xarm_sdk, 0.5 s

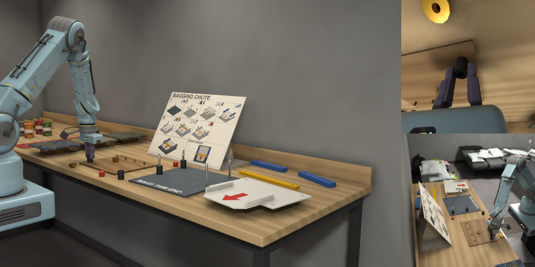R 489 225 36, 0 0 -100, 0 100 0, 20. Base. Camera -348 -1204 379, 71 69 -16, 70 -71 1
arm.set_servo_cartesian([488.7, 225.4, 36.2, 180.0, 0.0, 179.8])
arm.set_gripper_position(237)
base.move(0.0, 0.0, 0.0)

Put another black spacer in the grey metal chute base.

arm.set_servo_cartesian([490.4, 212.7, 58.8, 180.0, 0.0, 179.9])
arm.set_gripper_position(0)
